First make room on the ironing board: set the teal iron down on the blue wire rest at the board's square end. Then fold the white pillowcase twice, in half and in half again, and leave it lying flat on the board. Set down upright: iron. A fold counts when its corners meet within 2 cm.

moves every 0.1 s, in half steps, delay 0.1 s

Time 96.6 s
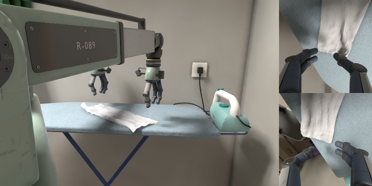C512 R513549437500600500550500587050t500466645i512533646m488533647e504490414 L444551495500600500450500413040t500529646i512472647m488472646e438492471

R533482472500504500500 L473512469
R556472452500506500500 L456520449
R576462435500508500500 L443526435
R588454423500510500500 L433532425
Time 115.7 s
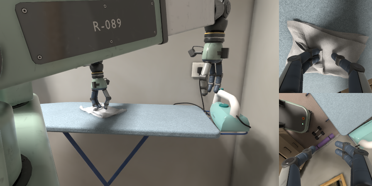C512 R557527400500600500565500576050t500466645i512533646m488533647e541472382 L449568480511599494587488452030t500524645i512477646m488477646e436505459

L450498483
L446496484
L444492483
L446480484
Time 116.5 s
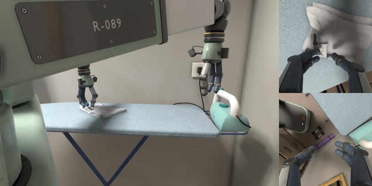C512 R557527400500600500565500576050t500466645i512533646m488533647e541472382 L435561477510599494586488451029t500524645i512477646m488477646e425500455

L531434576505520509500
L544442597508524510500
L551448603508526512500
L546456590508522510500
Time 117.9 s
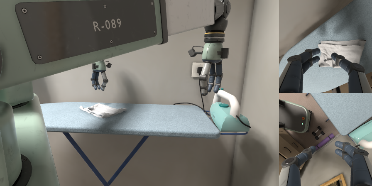C512 R557527400500600500565500576050t500466645i512533646m488533647e541472382 L445547500500600499575499434029t500524645i512477646m488477646e439488476

L499534433495484491500
L497542413492478490500
L497550402492474488500
L498554404492474488500
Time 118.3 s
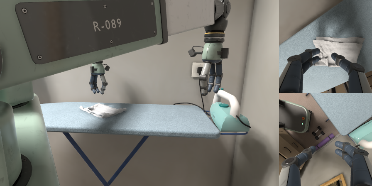C512 R557527400500600500565500576050t500466645i512533646m488533647e541472382 L445551492504600497580495440029t500524645i512477646m488477646e437492469

L498554423492480490500
L499554446494486494500
L500554468
L497552484
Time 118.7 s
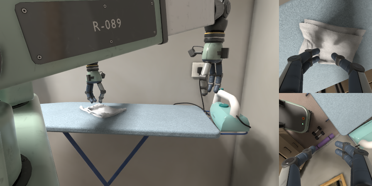C512 R557527400500600500565500576050t500466645i512533646m488533647e541472382 L445560479510599494586488450029t500524645i512477646m488477646e433499458

L485540492
L473524494
L461510492
L455502492
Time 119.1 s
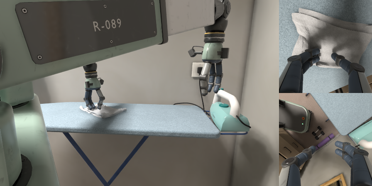C512 R557527400500600500565500576050t500466645i512533646m488533647e541472382 L442568477511599493587487452029t500524645i512477646m488477646e430505456

L453498492
L451496493
L449496491
L447492492
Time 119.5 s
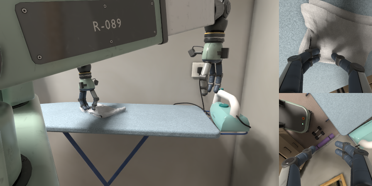C512 R557527400500600500565500576050t500466645i512533646m488533647e541472382 L436568476511599493587487452029t500524645i512477646m488478646e425505455

L455476492
L468456498
L491442518503506503500
L514438542504510505500
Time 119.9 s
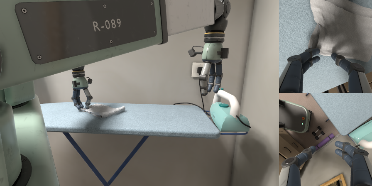C512 R557527400500600500565500576050t500466645i512533646m488533647e541472382 L428565475511599493587487452029t500524645i512477646m488477646e419503454

L535444568505516509500
L549450587508520510500
L559456596508522510500
L559458596508522510500
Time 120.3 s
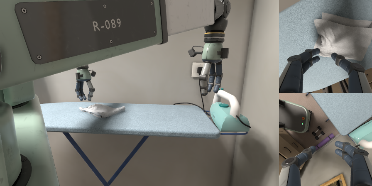C512 R557527400500600500565500576050t500466645i512533646m488533647e541472382 L433555485506600496582493444029t500524645i512477646m488477646e427494465

L553464586507520508500
L543470568506516506500
L527482544506510504500
hold
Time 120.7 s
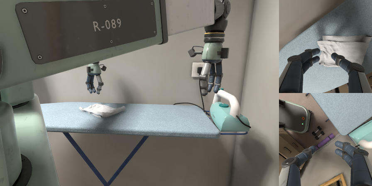C512 R557527400500600500565500576050t500466645i512533646m488533647e541472382 L440550498502600498577498436029t500524645i512477646m488477646e434491474

hold
L503496501
hold
hold
hold
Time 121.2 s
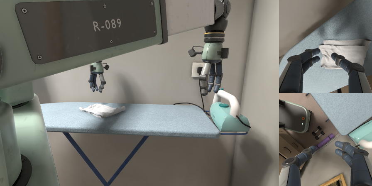C512 R557527400500600500565500576050t500466645i512533646m488533647e541472382 L442549501500600500575500434029t500524645i512477646m488477646e436490476

L503512491497500497500
L506528481494500494500
L512550471491500490500
L516562465490500489500
L516566465490500489500
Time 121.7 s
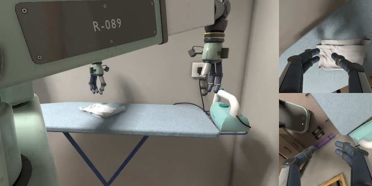C512 R557527400500600500565500576050t500466645i512533646m488533647e541472382 L443553499503600497575496434029t500524645i512477646m488477646e436493476

L513562470491500490500
L508552480
L505544490496500495500
L503532495
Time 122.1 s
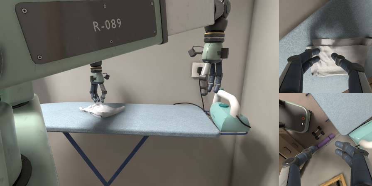C512 R557527400500600500565500576050t500466645i512533646m488533647e541472382 L445564494509599492575488435029t500524645i512477646m488477646e435503474

L501522497
L501512497
hold
L504502499
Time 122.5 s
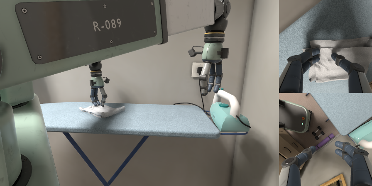C512 R557527400500600500565500576050t500466645i512533646m488533647e541472382 L445568493510599491575487435029t500524645i512477646m488477646e434506474

L508500498
L514500498
L518500498
L523500499
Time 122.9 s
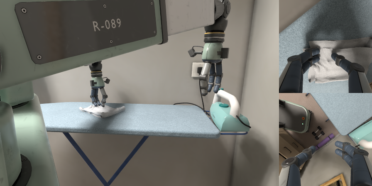C512 R557527400500600500565500576050t500466645i512533646m488533647e541472382 L446568493510599492575487435030t500524645i512477646m488477646e435506474

L525500498i500499501
L525500498m500500501
L525498498
L523500499
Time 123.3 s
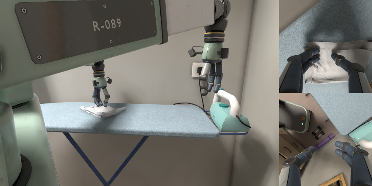C512 R557527400500600500565500576050t500466645i512533646m488533647e541472382 L449568493509599492575487435030t500524645i512477647m488477647e438506474

L519500500
L513500500i500501500m500501500
L508500499
hold
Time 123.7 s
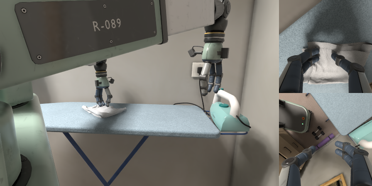C512 R557527400500600500565500576050t500466645i512533646m488533647e541472382 L452568493509599492575487435031t500524645i512476647m488476647e440506474

Lm500502500
Lm500502499
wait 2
Li500501500
L499500498
L495500497i500501499m500499500
L491500497
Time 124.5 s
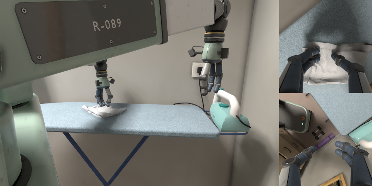C512 R557527400500600500565500576050t500466645i512533646m488533647e541472382 L453568493510599492575487435029t500524645i512477647m488478646e440506474

L485498494
L481498494
L479498494m500499501
L479498494i500500501
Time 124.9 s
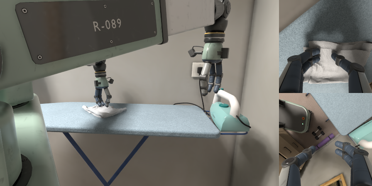C512 R557527400500600500565500576050t500466645i512533646m488533647e541472382 L451568492510599491575487435029t500524645i512478646m488478646e439506473

L484498495i500499501m500498501
L488498496
hold
hold
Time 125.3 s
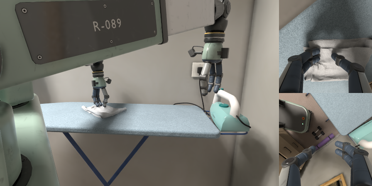C512 R557527400500600500565500576050t500466645i512533646m488533647e541472382 L448568492510599491575487435029t500524645i512478647m488478647e436506472

L497500499i500499500
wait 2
Li500498500
Lm500497500
L500498500
L502496499
L504496501i500499501
L508496499i500499501m500498501
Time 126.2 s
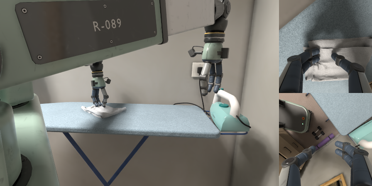C512 R557527400500600500565500576050t500466645i512533646m488533647e541472382 L448568492510599491575487435030t500524645i512477646m488477646e436506473

L513498500
L517498501
L519498500i500501499
L517498501m500501500
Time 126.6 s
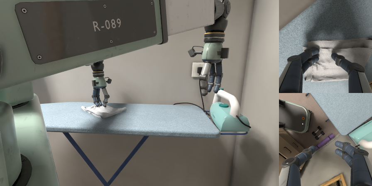C512 R557527400500600500565500576050t500466645i512533646m488533647e541472382 L449568492510599491575487435031t500524645i512476647m488475647e437506473

L515498499i500501500
L511498501m500502500
hold
Lm500502500
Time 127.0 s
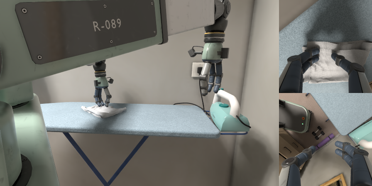C512 R557527400500600500565500576050t500466645i512533646m488533647e541472382 L452568492510599491575487435030t500524645i512477647m488476647e440506473

hold
hold
L501494497
L500488500
L496478501
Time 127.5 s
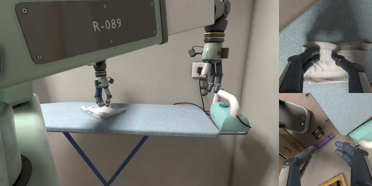C512 R557527400500600500565500576050t500466645i512533646m488533647e541472382 L452568492510599491575487435030t500524645i512477647m488477647e440505473

L493468504
L484464507
L477464512
L473472513
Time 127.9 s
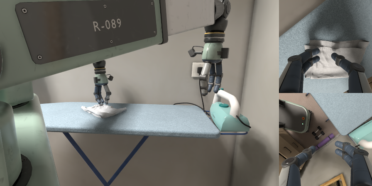C512 R557527400500600500565500576050t500466645i512533646m488533647e541472382 L450563493510599491575487435030t500524645i512477647m488477647e438501474

L473482515
L480490511
hold
hold
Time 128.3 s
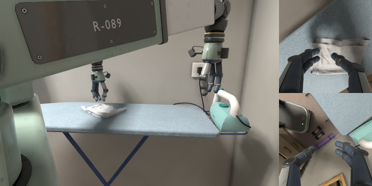C512 R557527400500600500565500576050t500466645i512533646m488533647e541472382 L446561495510599491575487435030t500524645i512477647m488477647e435500476

hold
hold
L515504506504500499500
L529510512508500498500
L546516519511500494500
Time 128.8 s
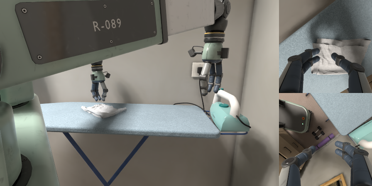C512 R557527400500600500565500576050t500466645i512533646m488533647e541472382 L448561496510599493575488435030t500524645i512477647m488477647e436500476

L554520522513500494500
L551522521513500494500
L542522518511500494500
L527520512
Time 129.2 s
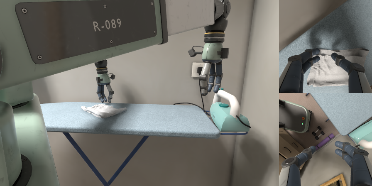C512 R557527400500600500565500576050t500466645i512533646m488533647e541472382 L455564500513599498574489434030t500524645i512477647m488477647e440502476

L515518508
L508514504
L503512501
hold
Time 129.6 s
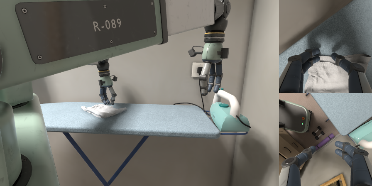C512 R557527400500600500565500576050t500466645i512533646m488533647e541472382 L457568501514599501574490434030t500524645i512477647m488477647e442505477

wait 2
L498500501m500499500
L494500502
L490500503
L489498504m500498500
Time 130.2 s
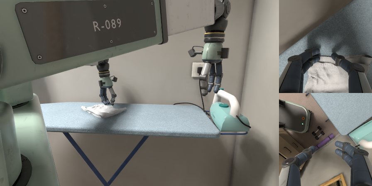C512 R557528400500600500565500576050t500466645i512533646m488533647e541472382 L457568501514599501574490434029t500524645i512477647m488478646e442506477

L487498504
L487498504
L489498504
L492498502m500497500
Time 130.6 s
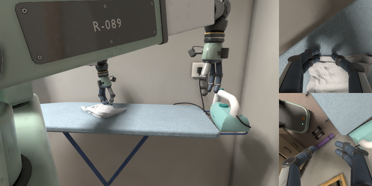C512 R557527400500600500565500576050t500466645i512533646m488533647e541472382 L455568502514599501574490434029t500524645i512477647m488478646e440506478

hold
L498498501
Lm500498501
hold
hold
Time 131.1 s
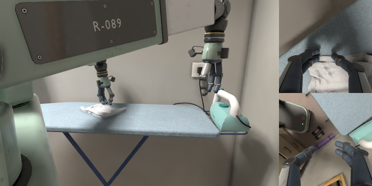C512 R557527400500600500565500576050t500466645i512533646m488533647e541472382 L454568503514599501574490434030t500524645i512477647m488477646e439506478

L500484500
L499470498500504500500m500499501
L498466494503512501500
L497472490503522501500m500501500
L495482485506532504500
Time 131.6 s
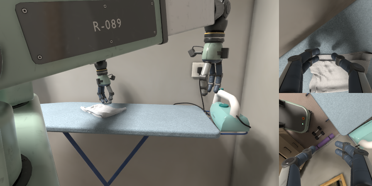C512 R557527400500600500565500576050t500466645i512533646m488533647e541472382 L454565502514599501572490431031t500524645i512477647m488475647e439503477

L493488484506542504500
L492492482506548506500
L489492480506550506500
L489492480506546506500
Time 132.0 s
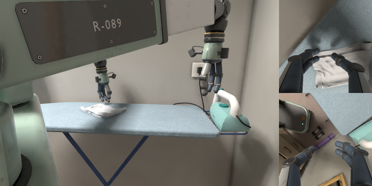C512 R557527400500600500565500576050t500466645i512533646m488533647e541472382 L453563500512599501558494419030t500524645i512477647m488476647e439502475

L492492482506542506500
L494494487506532504500
L497494490503524503500
L498496494
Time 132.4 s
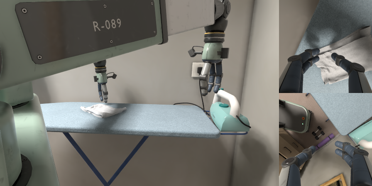C512 R557527400500600500565500576050t500466645i512533646m488533647e541472382 L451562498509600502537498407030t500524645i512477647m488476647e439501472

hold
hold
hold
L504506501t500506501i500494500m500495500
